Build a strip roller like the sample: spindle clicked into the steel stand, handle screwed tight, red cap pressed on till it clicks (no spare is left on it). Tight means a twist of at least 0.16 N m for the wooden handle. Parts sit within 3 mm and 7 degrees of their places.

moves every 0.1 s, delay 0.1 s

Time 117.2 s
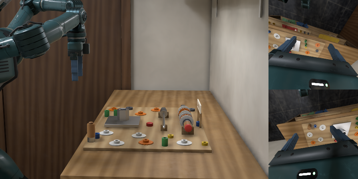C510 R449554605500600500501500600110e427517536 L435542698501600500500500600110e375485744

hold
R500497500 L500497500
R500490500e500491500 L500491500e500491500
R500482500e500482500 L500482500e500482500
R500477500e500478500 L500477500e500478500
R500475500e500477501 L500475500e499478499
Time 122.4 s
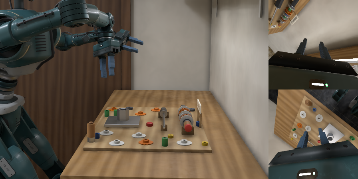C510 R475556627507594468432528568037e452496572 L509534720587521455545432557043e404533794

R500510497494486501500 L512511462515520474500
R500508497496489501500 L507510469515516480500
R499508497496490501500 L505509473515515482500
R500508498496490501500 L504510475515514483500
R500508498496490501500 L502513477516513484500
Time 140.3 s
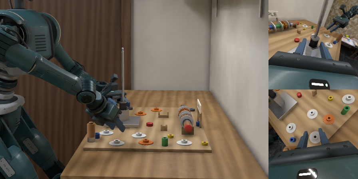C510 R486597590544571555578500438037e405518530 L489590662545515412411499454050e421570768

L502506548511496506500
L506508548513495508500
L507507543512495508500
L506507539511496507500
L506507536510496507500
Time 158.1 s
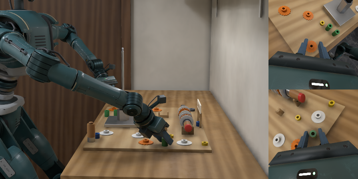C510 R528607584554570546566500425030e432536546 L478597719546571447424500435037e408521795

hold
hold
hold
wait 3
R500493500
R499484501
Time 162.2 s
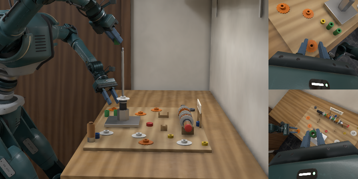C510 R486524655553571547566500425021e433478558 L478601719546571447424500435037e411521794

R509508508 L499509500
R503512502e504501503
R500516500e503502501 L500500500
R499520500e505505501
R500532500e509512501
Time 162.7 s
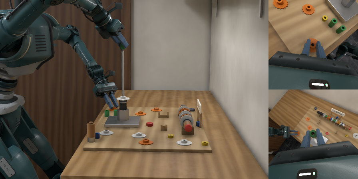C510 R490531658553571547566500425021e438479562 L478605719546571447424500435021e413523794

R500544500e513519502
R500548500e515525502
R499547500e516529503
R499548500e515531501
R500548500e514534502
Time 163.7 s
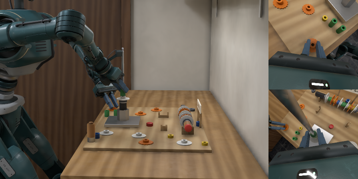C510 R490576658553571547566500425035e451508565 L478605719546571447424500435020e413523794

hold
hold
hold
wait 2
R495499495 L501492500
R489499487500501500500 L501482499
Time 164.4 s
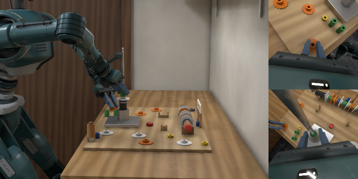C510 R490577658553571547566500425037e451508565 L478605719546571447424500435020e413523794

R488500475500504500500 L501469492
R491503464500508500500e480505473 L501461484
R502507459500511500500e479504473 L503457477
R513511459500511500500e480507477 L503458471
R525514464500507500500 L503459469
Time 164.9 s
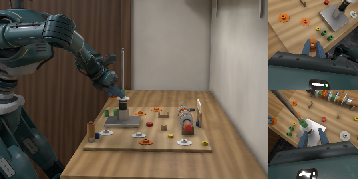C510 R487579641559570539556500417037e440511550 L479585711546571447424500435020e412519794

R534515471500503500500e490512490 L504458469500499500500
R539515475e496509496 L504458469
R540515475 L503459469
R541515475e503507501 L503458469
R540515476e507506505 L503458469
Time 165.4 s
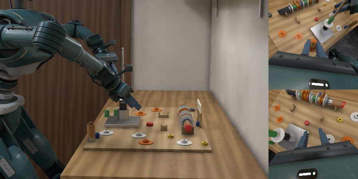C510 R505587626560571537552500415037e438515548 L480564695546571447425500434020e423515791

R540516475e512498511 L504458469e532485480
R539515476e514495515 L504460470e530484479
R533512480e513498514 L503465474e524480480
R526509483e511499513 L502471479500500499500e518481483
R523509485 L502474481
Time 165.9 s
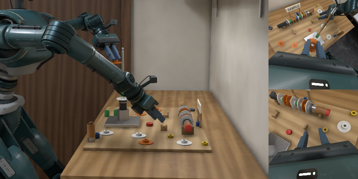C510 R527596613560571537552500415037e445515556 L482541677546571447425499434020e441503779

R521507488 L503470478
R518505490e502515501 L503465474
R511503492e494526490 L502469477
Re498511496 L501478482
L501488492
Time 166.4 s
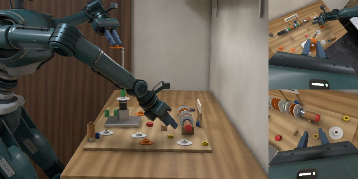C510 R536599607560571537552500415037e447518558 L483524665546571447424500434020e449493767

hold
hold
R500501500 L500500500
hold
hold
hold
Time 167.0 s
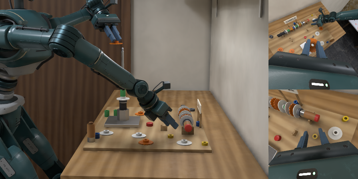C510 R536599607560571537552500415037e447518559 L483522664546571447424500435020e449492767

R500504500 L505500494
R499510500e501509501 L511501488
R500515500e499515500 L516502482
R500518500e498519500 L517503480
R500516500e497516500 L511506487
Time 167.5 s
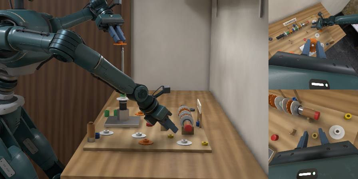C510 R536603608560571537552500415037e447522559 L488523658546571447424500435020e453492762

R500511500500500499463e498513500 L504510496
R500505500e499506500 L500512500
Re500502500 L499514500
R500500500 L499523500
L499534500
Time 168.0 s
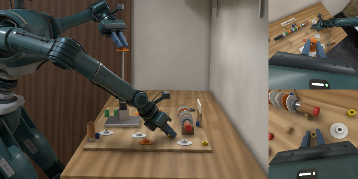C510 R536608607561570537552500415021e447527559 L490529656546571447424500434021e456494759

L499546501e505518500
L499547500
L499547500
L498547500
L498544500e505524497
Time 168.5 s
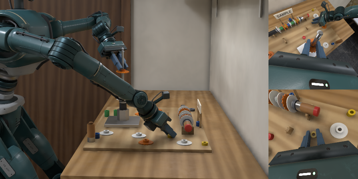C510 R536608608561570537552500415020e447527559 L490553656546571447425500434020e458505759

L498540500500500500517e503522499
L498528500
L499515500
L500505500
hold
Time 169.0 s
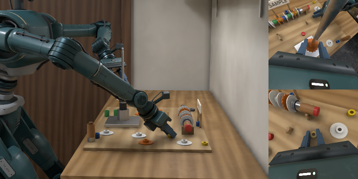C510 R536608607561570537552500415020e447527559 L490569656546571447425500434037e460516758

hold
hold
R500492500 L495499506
R499482501 L491498513
R493470505e492485488 L497497524
R487461509500499501500 L506498532
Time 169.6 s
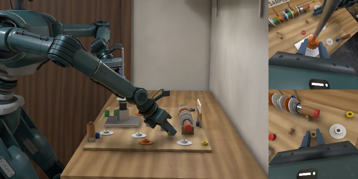C510 R535604608561570537552500415020e446524558 L488568659546571447425500434037e458516761

R482457512500498501500 L517501536
R477457517500497500500 L527506537
R475458518500497500500 L530513536e482496518
R475458518500497500500 L529519535500500501500
R475459518500497501500e488479491 L528522533
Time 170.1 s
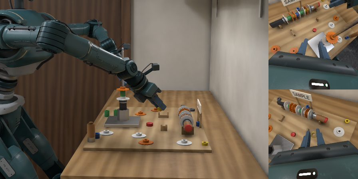C510 R525581615560570539555499416020e439513549 L498571678546571447425500434037e447514775

R475458518501497501500e489479493 L528524533
R475458518e489480494 L528526534501500500500
R475459518500497500500e490480496 L527526534
R475460519e492480499 L527525533
R475461521500497501500 L528525533500501500500
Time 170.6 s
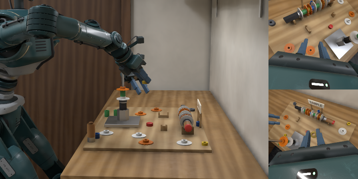C510 R511557625558570542559499419020e433502545 L514584697546571447425499434037e444515778

R474463524500497501500 L527524532
R473465527500497501500 L525523530
R474469529500497500500 L518517522
R474470531500497500500e504478513 L512511514
R473472532500497500500e505476516 L506505507
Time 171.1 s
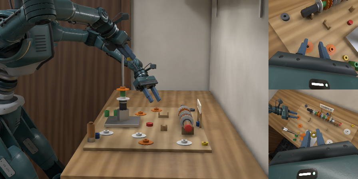C510 R496537638555570544563500422020e431492548 L527596714546571447424499434037e444526777

R474475531e505478517
R481481524500498500500e504484514
R488487516
R494494507
hold
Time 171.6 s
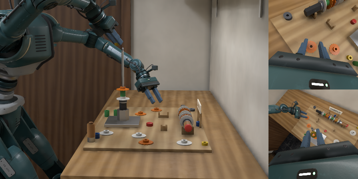C510 R485525653554570546566499425020e433482555 L529598716546571447424500434037e444527777

R500500500
hold
hold
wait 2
R506501506 L500508501
R512502511 L500516502
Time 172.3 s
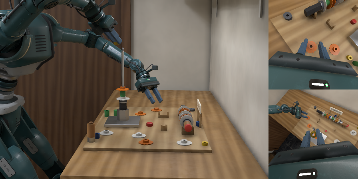C510 R484524653554570547566500425020e434481556 L529598716546571447424500434037e444527777

R514504512 L500518502
R512507510 L500514500500500500463
R506509505 L500508499
R502512502 L500503499
R500518500
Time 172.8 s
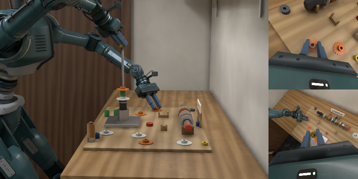C510 R490528658554570546566500425020e439482561 L529605716546571447425500434022e445532775

R500525500e505508500
R500535500e508512501
R500543500e512520501
R499548500e513526501
R499547500e512527501
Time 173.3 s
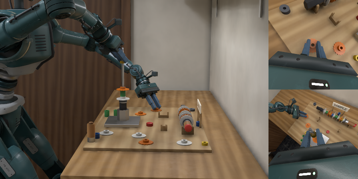C510 R490546658554570546566500425020e443489562 L529605716546571447425500434021e445532775

R500545500e512529503
R500541500500500501517e510530502
R499530500e506521500
R500516500
R500505500
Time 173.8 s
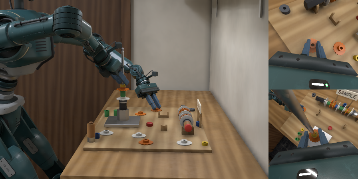C510 R490568658553571547566500425037e449504563 L529605716546571447424500434021e445532775

hold
R500500500
hold
R499500499 L500499500
R494499495 L500492501
R490497488 L500483500
R494490479 L495472494
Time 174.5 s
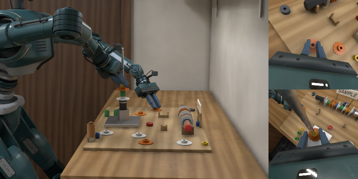C510 R489568657553571546566500425037e448505562 L529604716546571447425500434021e444531775

R501484471 L489463487
R511478466500501500500e473481475 L483459481
R520475464500502500500e473478480 L479462477500500500500
R524473465500502500500e475481484 L478463475
R525473464500502500500e477486486 L477463473
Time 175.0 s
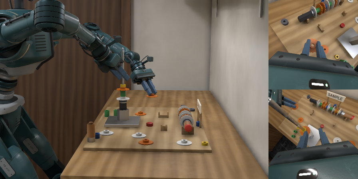C510 R493557639554570545564500423037e433496548 L520583707546571447424500434021e441515780

R525476465500502500500e480491488 L477463474
R525479466500502500500 L477462474
R524484469500502500500 L477463474
R525490470500502500500 L477462473500499500500
R524498471499502500500 L477463473e503481494
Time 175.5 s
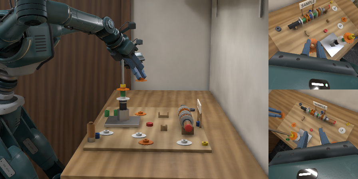C510 R507545621556570544561500421037e426494542 L507562692546571447425500434021e440506780

R524504473499502500500 L478463473e504480493
R524511476500502500500 L478463474e504479492
R524517478500502499500 L477463474
R523524480500502499500 L477463474
R523530482500503500500 L477462474
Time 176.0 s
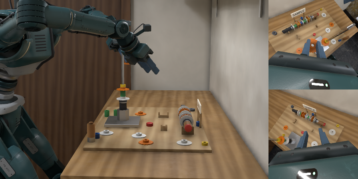C510 R520551607557571542559500419037e428500542 L494541677546571447425500434021e442494775

R522536484 L478464474
R522540485500502500500 L479466475
R522542486500502499500 L485474481e501479486
R523543486500502499500e516523511 L490483488
R523544486500502500500 L495492495
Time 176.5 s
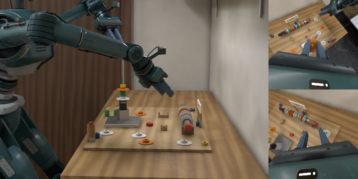C510 R531570599559571540556500417037e435510546 L484524665546571447425500434021e444484768

R523544487500503500500
R522543487
R521539487500502499500
R515530490
R510519494
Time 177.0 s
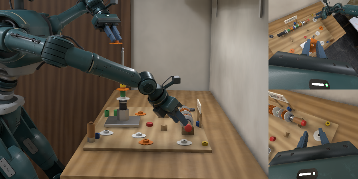C510 R544595591560571538553500415037e443530556 L483522664546571447424499434021e444483767

R505508498
R501503500499501500500
hold
R500499500500500500500
hold
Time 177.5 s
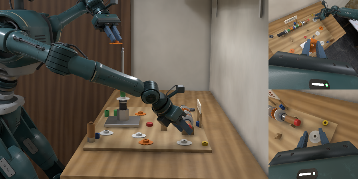C510 R546599590561571536552500414037e444532557 L483522664546571447424499434021e444483767

hold
L506500493
L512501486
L516502480
L517503479500500499500
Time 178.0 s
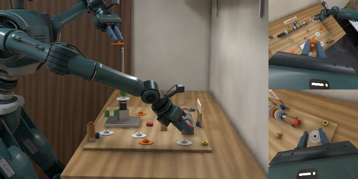C510 R546599590561571537552500415037e444532557 L485522661545571447424499435021e446482764

L511507487
L504511496
L500512500
L499516501
L499533501e507511499
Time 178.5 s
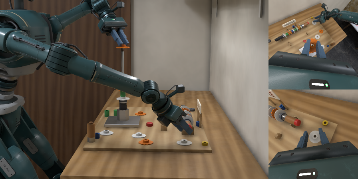C510 R546599590561571537552500415037e444532557 L490526655547570446424500435021e451483758

L500542500e509515498
L499549500e512520497
L499550500e513525497
L499548500e512528497
L498543500500500500516e510527498
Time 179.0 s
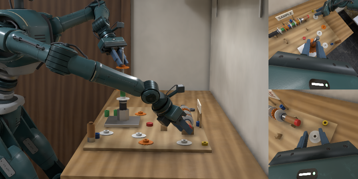C510 R546599590561571537552500415037e444532557 L490549655546571447425500434021e457493757

L499530499e507519499
L499517500
L500507500
hold
hold
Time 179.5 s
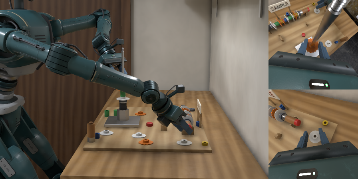C510 R546599590561571537552500415037e444532557 L490564655546571447425500434037e460502755

hold
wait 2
L495498506
L488497511
L478494509499496500500
L469492502499493500500e501497496
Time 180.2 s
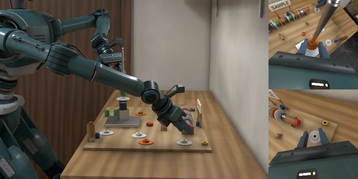C510 R546599590561571537552500415037e444532557 L486563658547571448425500433037e458503759

L467495489500493500500
L469499477501494500500
L478511468500501500500
L487521463500510500500e516515466
L493528461500515500500e512517469
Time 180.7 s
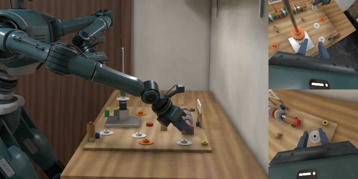C510 R546599590561571537552500415037e444532557 L471564648549571450429500430037e466505742

L494532459500517500500e510519470
L495533459500518500500e508520472
L495532459499518500500e506519472
L495532461499518500500e504517471
L495532460500518500500e502514467
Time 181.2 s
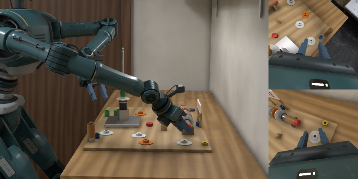C510 R546599590561571537552500415037e444532557 L468581625531571437410500455037e470516724

L495531461500518500500e500512464
R500500500 L496530464500517500500e498508463
L498522473500512500500e497503469
L498514483499508500500
L500506493
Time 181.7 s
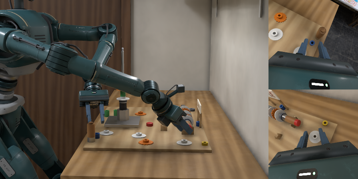C510 R546599590561571537552500415037e444532557 L466596607513571431402500481037e470519708

L501502499500501500500
L501500500
hold
hold
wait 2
L501505499
